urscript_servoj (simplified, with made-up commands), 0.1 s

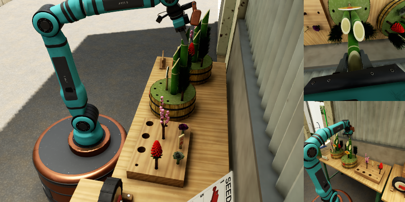R joints -3 -12 94 -1 75 1, 609 29 416, 38 1 -93, -4 100 0, 35. Camera 525 -1152 971, -5 79 -62, 100 6 0
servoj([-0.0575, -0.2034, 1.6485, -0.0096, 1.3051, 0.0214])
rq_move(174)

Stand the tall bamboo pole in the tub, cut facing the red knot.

servoj([-0.0566, -0.2107, 1.6992, -0.0093, 1.2636, 0.0211])
rq_move(190)
